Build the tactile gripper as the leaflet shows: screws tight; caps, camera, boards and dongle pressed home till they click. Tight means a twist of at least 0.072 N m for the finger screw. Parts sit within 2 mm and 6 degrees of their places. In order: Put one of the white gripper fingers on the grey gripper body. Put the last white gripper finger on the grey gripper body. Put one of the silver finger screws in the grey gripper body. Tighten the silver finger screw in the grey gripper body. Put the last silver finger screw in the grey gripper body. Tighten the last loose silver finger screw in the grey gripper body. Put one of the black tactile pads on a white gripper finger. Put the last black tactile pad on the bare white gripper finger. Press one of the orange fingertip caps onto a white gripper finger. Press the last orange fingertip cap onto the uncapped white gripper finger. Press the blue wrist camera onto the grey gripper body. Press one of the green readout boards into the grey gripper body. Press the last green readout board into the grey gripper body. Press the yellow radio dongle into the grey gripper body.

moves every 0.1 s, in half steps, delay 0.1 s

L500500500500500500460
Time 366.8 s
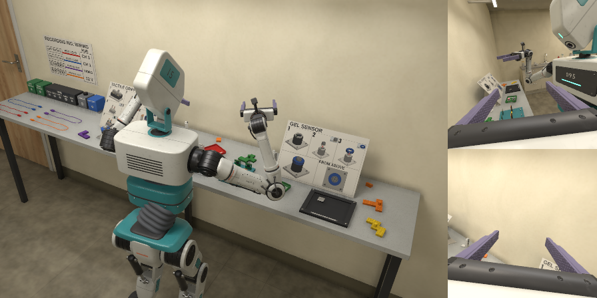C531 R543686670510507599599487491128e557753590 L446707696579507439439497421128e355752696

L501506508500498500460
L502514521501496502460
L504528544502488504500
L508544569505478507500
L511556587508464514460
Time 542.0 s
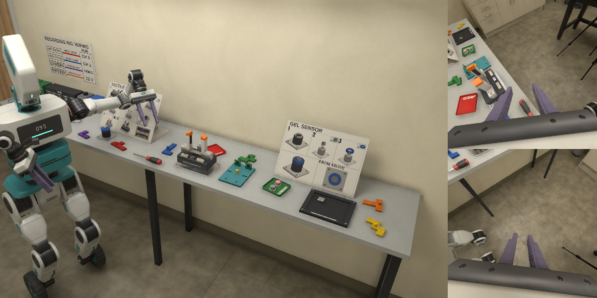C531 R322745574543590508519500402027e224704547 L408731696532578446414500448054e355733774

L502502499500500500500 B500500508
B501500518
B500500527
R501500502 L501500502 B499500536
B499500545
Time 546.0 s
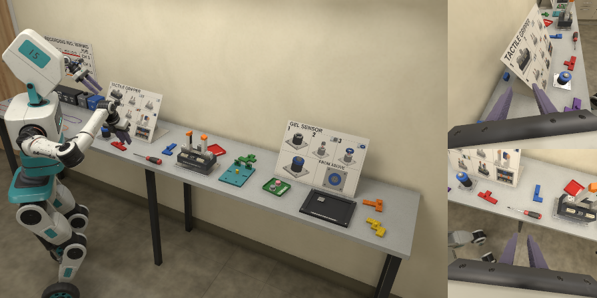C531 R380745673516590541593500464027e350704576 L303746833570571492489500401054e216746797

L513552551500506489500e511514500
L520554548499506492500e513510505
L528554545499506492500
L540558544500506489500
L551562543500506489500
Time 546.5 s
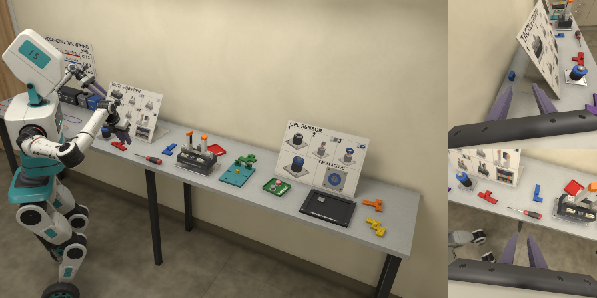C531 R380745673516590541593500464027e350704576 L310761846575564486482500402054e220747799

L559564540499504492500e535496522
L559558536499502494500e537496521
L544544522e522490515
L524532511e506486508
L511516504e499490503
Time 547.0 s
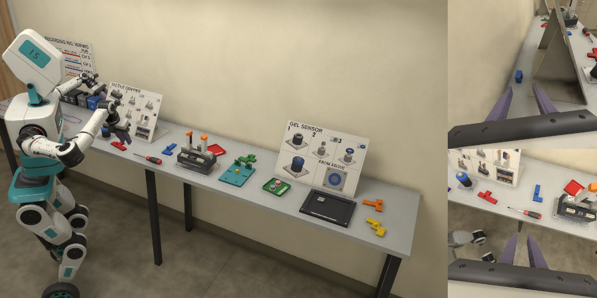C531 R380745673516590541593500464027e350704576 L323775853578560483479499402054e228745804

Le497496499
hold
hold
hold
L514508498
L532520497
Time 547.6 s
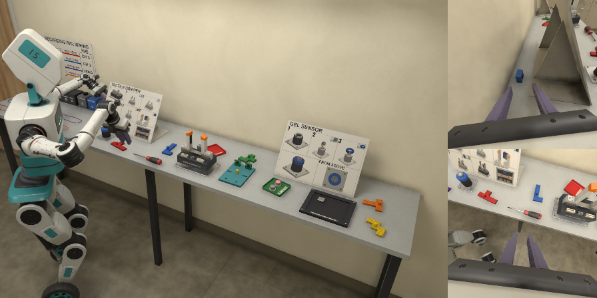C531 R380745673516590541593500464027e350704576 L324776853578560483480500402054e228744804

L550530494e514484513
L558536493e517478514
L549530492e520478516
L535518496501500497500e512458517
L531516496e512426523
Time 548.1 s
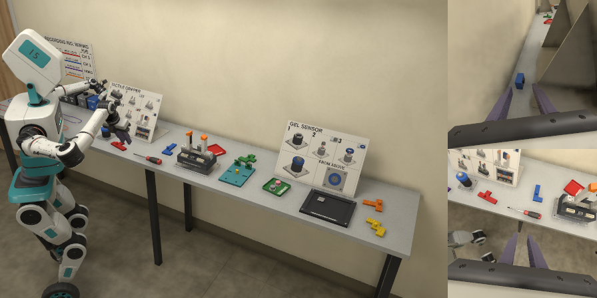C531 R380745673516590541593500464027e350704576 L337783852578560483479500402054e232737808

L533520495e526424526
L536522493e535436522
L536520493500500500500
L536518493
L533514495
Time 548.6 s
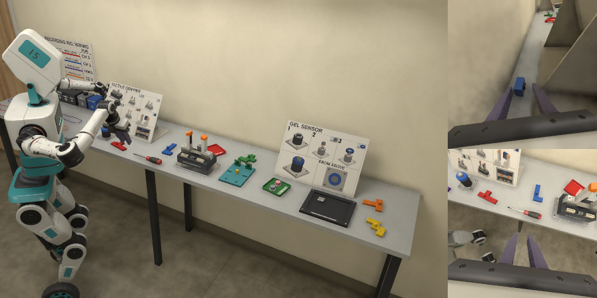C531 R380745673516590541593500464027e350704576 L346789850578560483479500402054e242721813

L528516495
L518508497
hold
hold
hold
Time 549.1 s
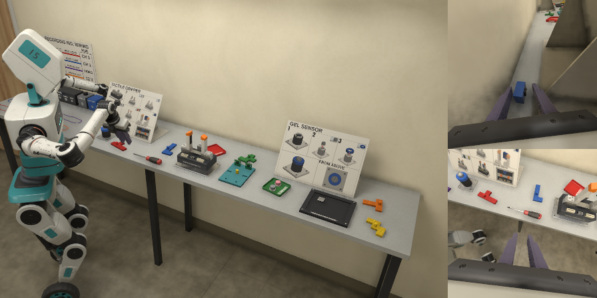C531 R380745673516590541593500464027e350704576 L350791849578560483479500402054e247718814

hold
L500500500500500500489
L499500498
hold
hold
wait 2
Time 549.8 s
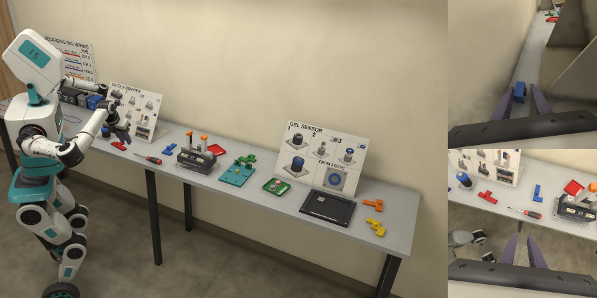C531 R380745673516590541593500464027e350704576 L350791849578560483479500402043e247718814

L500500500500500500490
hold
L499500498
hold
L500500500500500500467
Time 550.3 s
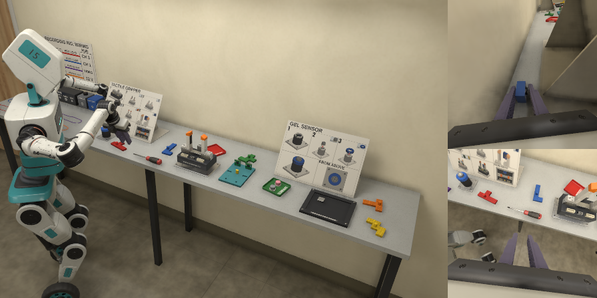C531 R380745673516590541593500464027e350704576 L350791848578560483479500402033e246719814

hold
hold
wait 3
L492492501
L482480503
L464470507e452522490
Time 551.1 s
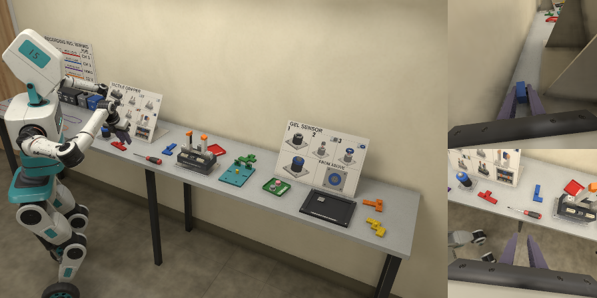C531 R380745673516590541593500464027e350704576 L349790849578560483479500402026e243720814

L446466510e446520486
L431466512499502503500e445512484
L425464513501504508500e451514482
L417458509503508512500e459514485
L409450506504514514500
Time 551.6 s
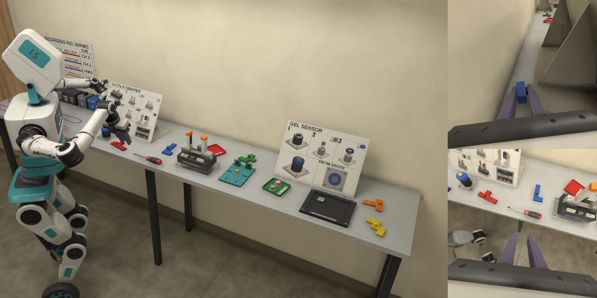C531 R380745673516590541593500464027e350704576 L332780852576563483477501403026e229725809

L403452496503522516500
L405452482501526513500
L417464459501528508500
L430480439502530504500
L445500423499530498500e461520475
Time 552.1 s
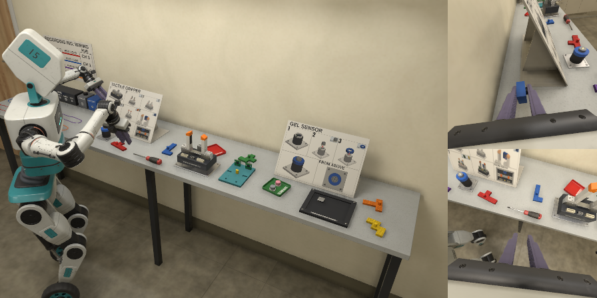C531 R380745673516590541593500464027e350704576 L307769847564571471458501409026e220726805

L455516419496528495500
L458528422493526494500
L458534427492522492500
L459534439492518491500
L461536454492512491500
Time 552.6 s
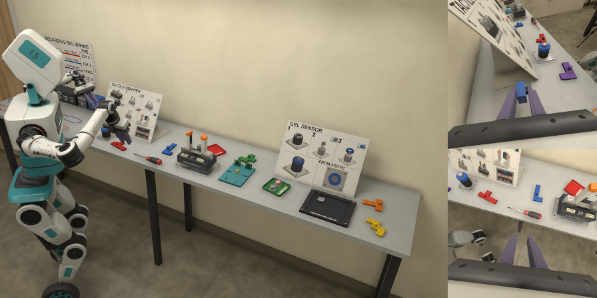C531 R380745673516590541593500464027e350704576 L294775827559567455439500421026e209731796

L469542468492508491500e484526478
L475546478494506492500
L487542490496504495500
L497534497
L500518500500500500500
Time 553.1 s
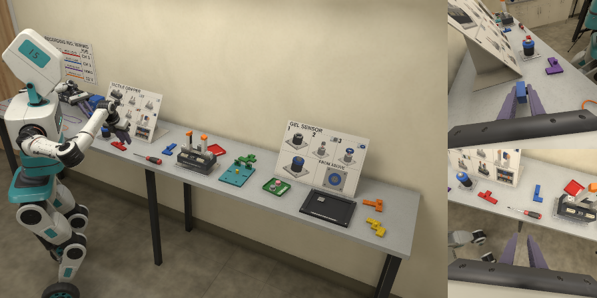C531 R380745673516590541593500464027e350704576 L288786821561560448435500424026e207736793

L500506500
hold
hold
hold
L498508501
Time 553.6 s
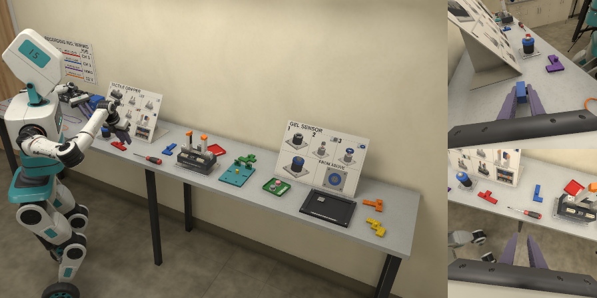C531 R380745673516590541593500464027e350704576 L288787821561560448435500424026e207736793

L498514501
L501516502
L502514499
hold
hold
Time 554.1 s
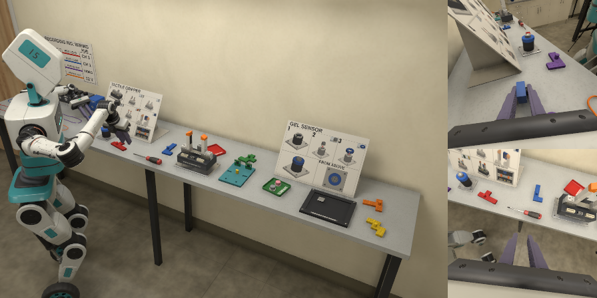C531 R380745673516590541593500464027e350704576 L288791821561560448435500424026e208736793

hold
L500502500500500500520
hold
hold
hold
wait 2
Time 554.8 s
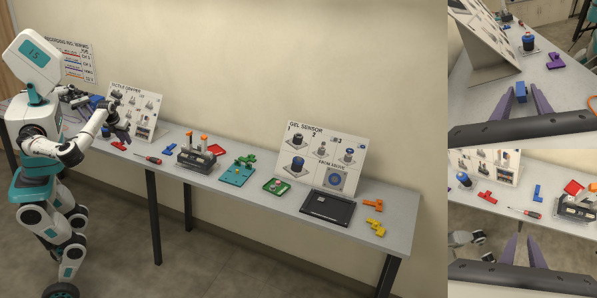C531 R380745673516590541593500464027e350704576 L288791821561560448435500424046e208737793

L497492503
L492480506
L485464511
L481450517
L483448522502494504515e496490500
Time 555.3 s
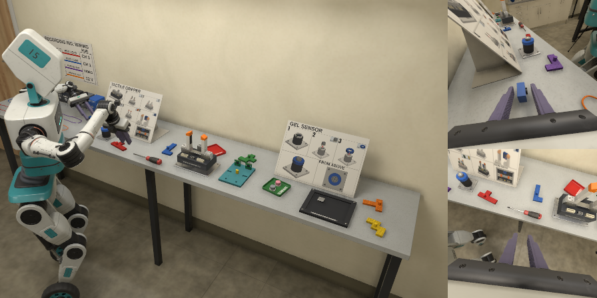C531 R380745673516590541593500464027e350704576 L285784824561560448435501424046e207734794

L491456530506486508500
L500470535509472516500
L511480537512454523500
L516484532514442529500
L518488527514436533500e468462470
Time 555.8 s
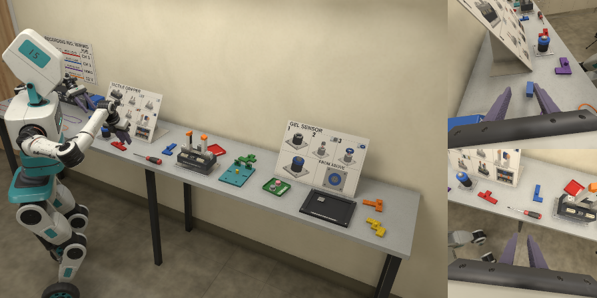C531 R380745673516590541593500464027e350704576 L286776832561575475463499407061e200728788

L518492521508436534500e480456483
L518494512503436533500e496450500
Re500500500 L516496502499434533500e508444514
L512498493494434533500e522444525
L506502484489434531500e532458534
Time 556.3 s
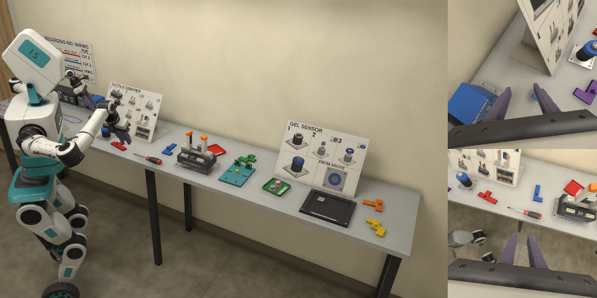C531 R380745673516590541593500464027e350704576 L290774834537592509523500403061e201714789

L501504478487434530500e538470538
L492508471485436526500e542478537
L484510463484438524500e534486529
L480510463486450517500e520490516
L482514468491470508500e506498504
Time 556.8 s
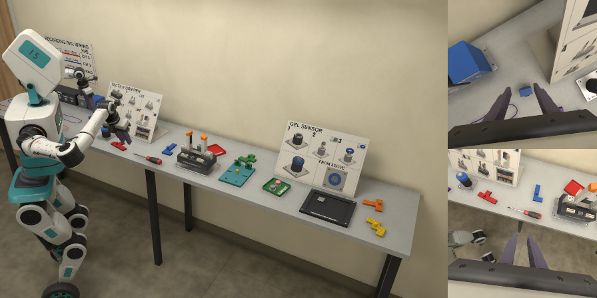C531 R380745673516590541593500464027e350704576 L287776826509599510571500430061e209709797

L488512481495486504500
L494506492
L499502498
hold
hold
hold
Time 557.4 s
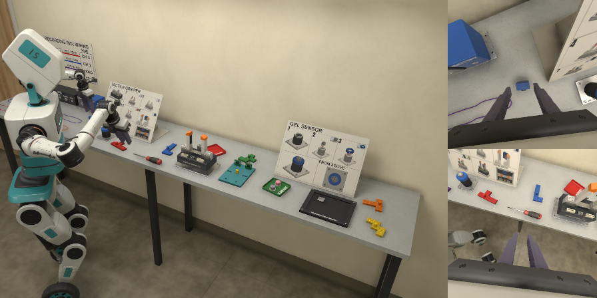C531 R380745673516590541593500464027e350704576 L286778824507599508576500435061e209709797

L503512501
L503524503
L503538503
L503546503
L503540501
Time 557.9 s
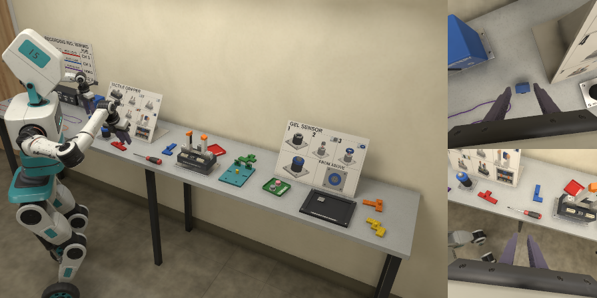C531 R380745673516590541593500464027e350704576 L286785824506599508575500434061e211708798

L500528500
L500514500
hold
L500500500
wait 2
L500500500500498500460
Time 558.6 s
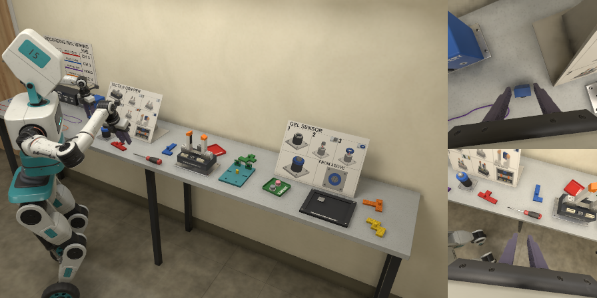C531 R380745673516590541593500464027e350704576 L287789824507599508576500434061e211708798

L500500500500498500460
L500500500500500500460
hold
L500500500500500500460
L500500500500500500490
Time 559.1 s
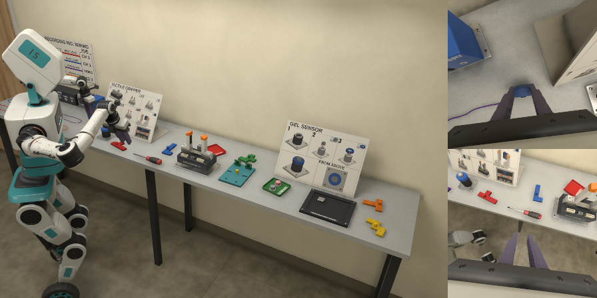C531 R380745673516590541593500464027e350704576 L287789824507599508576500435041e211708798

L500492500500500500490
L500478500500500500490
L503458492
L507438480501500497500e490502491
L516434467503500497500e494508496
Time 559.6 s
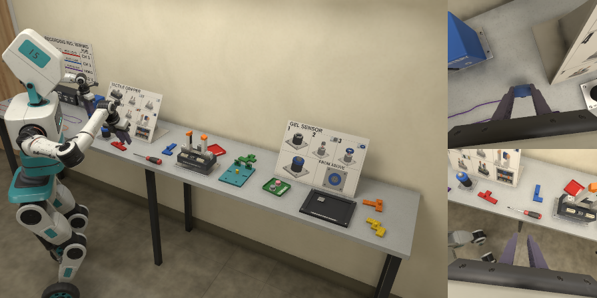C531 R380745673516590541593500464027e350704576 L287781822508599509576500435040e210708797

L529442457503500497500
L546452445504502498500
L561458435504502498500
L571462428503500497500
L576468428
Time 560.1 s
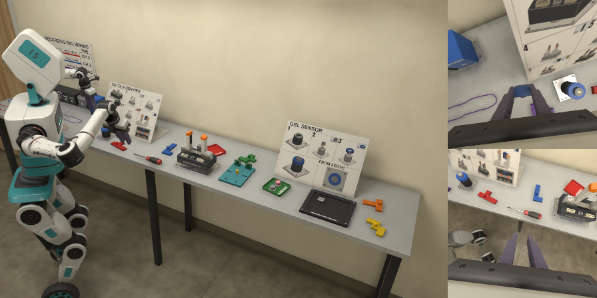C531 R380745673516590541593500464027e350704576 L300767807511599513576500435040e219710804

L578474428501502497500
L577478426
L577478426
L576480424
Re500502500 L575480420e644520510
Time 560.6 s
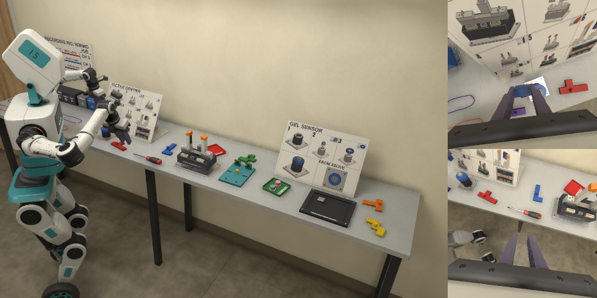C531 R380745673516590541593500464027e350704576 L321761786511598513575500434040e253718815

L573480417e642508496
Re501500502 L568478414498502501500e628490484
Re501500502 L560478411496502502500e612468476
L547474406496502502500e594448471
L534468401496502502500e584434462
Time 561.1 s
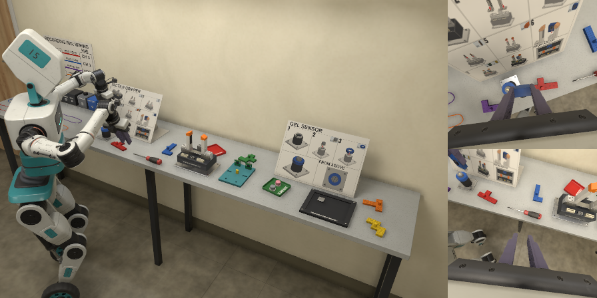C531 R380745673516590541593500464027e350704576 L338755762510599512575501433040e287713810

L514462400494502502500e562426462
L490458404493500503500e540416461
L477462421494500502500e520424470
L477474447494500502500e508450479
L484486472e502478490
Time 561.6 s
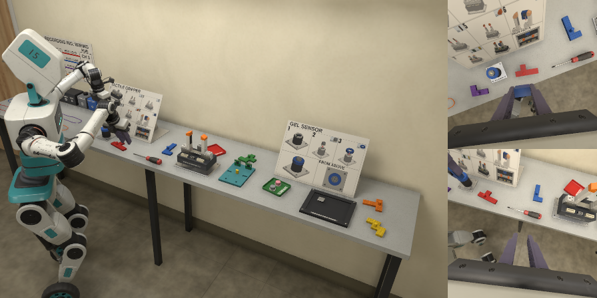C531 R380745673516590541593500464027e350704576 L336745740508599509574500433040e297693800

L493494490
hold
hold
hold
B500500497
B500500488
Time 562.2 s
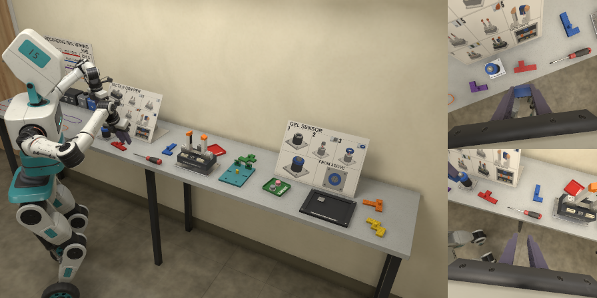C531 R380745673516590541593500463027e350704576 L335744738507599507574500433040e298692800

B500500475
R501500497 B500500462
L501500497 B500500450
R499500498 B500500441
R499500498 B500500434
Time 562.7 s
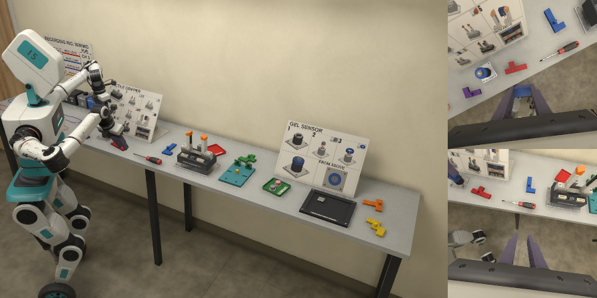C531 R378745655522590538586500449027e333704563 L344744726508599506563500422040e317693792

L500500500500502500500 B500500429
B500500425
B500500425
L499498498 B500500427
B500500432
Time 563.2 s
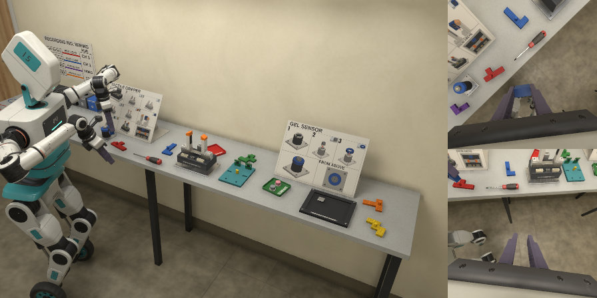C531 R368745623532590530569500428027e299704547 L355744701509599504538500408040e347693772

L500500500 B500500439
B500500448
B500500459
B500500471
R501500502 L499500503 B500500484
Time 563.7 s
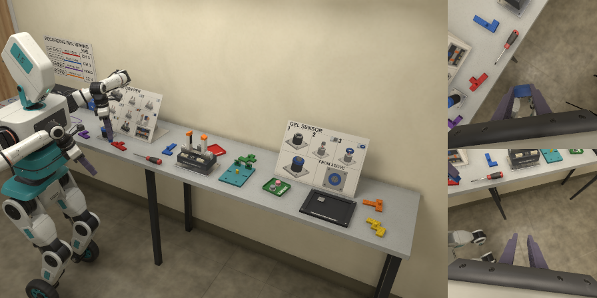C531 R356745605537590524555500416027e275704543 L358744684510599502521500402040e363693755

R502500504 L500500504500498500500 B502500495
B508500500
B517500500
B527500500
B536500500
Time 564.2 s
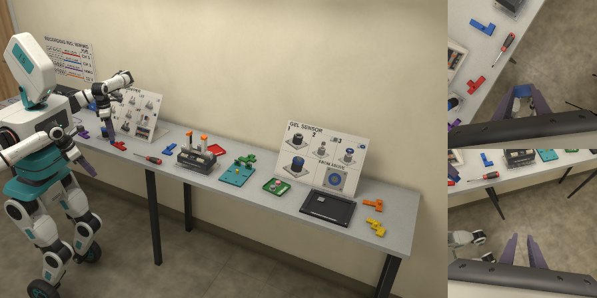C531 R362745602537590524554500416027e281704540 L364744681510599502521500402040e369693752

B544500500
L502500499 B551500499
B557500499
B561500499
B565500500
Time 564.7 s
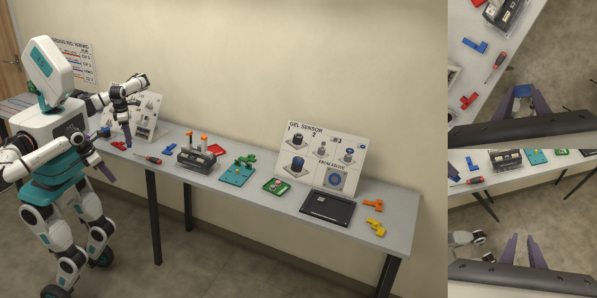C531 R388745591537590524554500416027e307704530 L390744670510599502521500402040e396693742

B568500500
B569500500
B568500499
B566500499
B563500500
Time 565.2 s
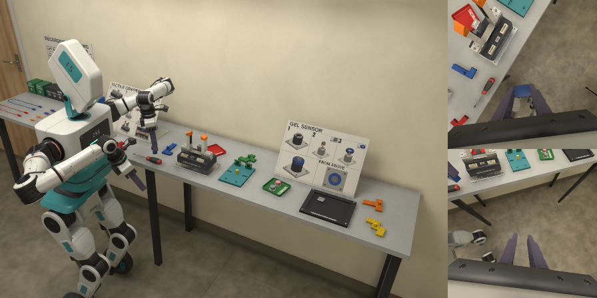C531 R423745577537590524554500416027e341704516 L425744656510599502521500402040e431693728

B559500500
B554500500
B547500500
B539500500
B531500500
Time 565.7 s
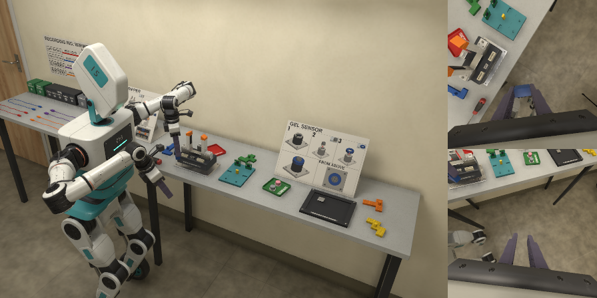C531 R449745567537590524554500416027e367704506 L451744646510599502521500402040e456693717

B522500500
B512500500
B504500501
B500500507
B499500518
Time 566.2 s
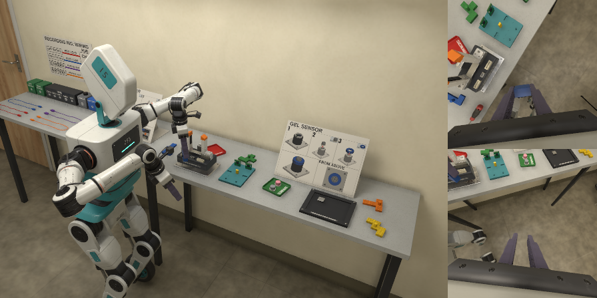C531 R455745565537590524555500416027e374704503 L456744644510599502521500402040e462693716

B500500529
L501500502 B501500539
R501500502 B501500548
B500500556
R501500502 B500500563
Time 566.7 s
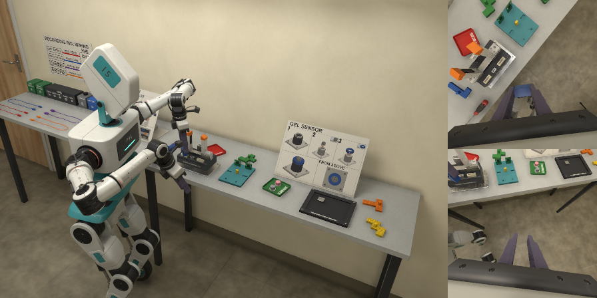C531 R465745581533590529567500426027e395704507 L454744660510599504536500407040e448693731

B500500570
B500500574
L499500503 B500500577
B500500579
B500500580
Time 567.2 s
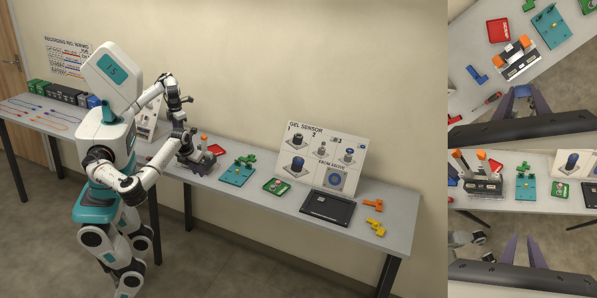C531 R476745613523590537585500447027e429704522 L444744685508599506561500421040e418693752

B500500578
B500500575
B500500571
B500500566
B500500559
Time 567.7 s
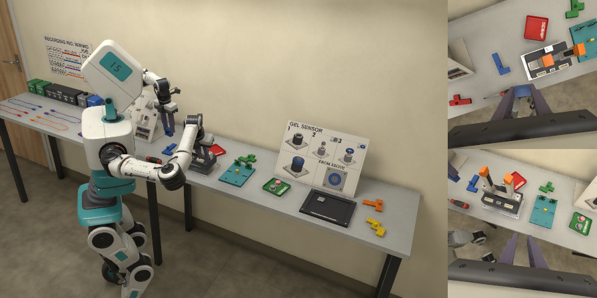C531 R478745646512590542596500473027e458704546 L427744707506599508581500441040e384693764

L502500499 B500500551
B500500543
B500500533
B500500523
R501500497 L501500497 B500500512
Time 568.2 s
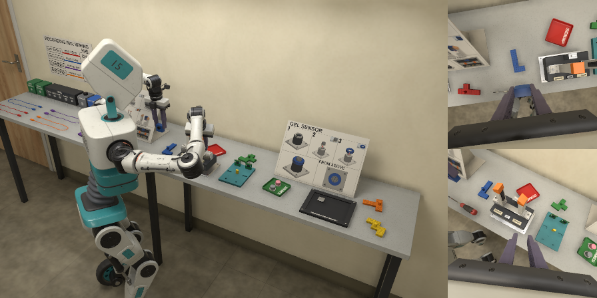C531 R476745664506590543599500488027e471704562 L416744716505599509588500453040e365693766

hold
hold
hold
hold
L516494502502500499500
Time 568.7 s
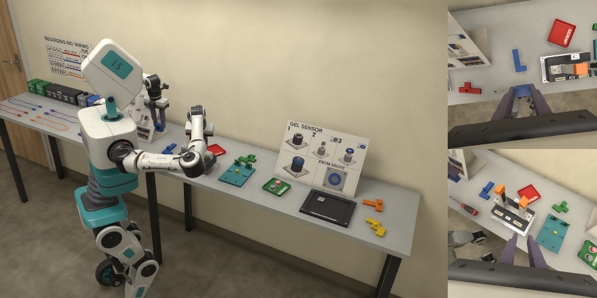C531 R476745664505590544599500488027e471704562 L416744716505599509589500454040e364693766

L534486503
L553480508504500498500e532482482
L570476516506500498500e530466474
L578476519505502496500e532470473
L578478519505502496500
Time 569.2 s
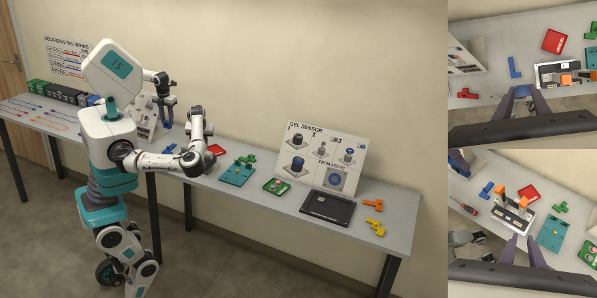C531 R476745664505590543599500488027e471704562 L431739719506599512589501454040e372687760

L588480519
L599480518503502497500
L600484510
L593488499
L591496485499502498500
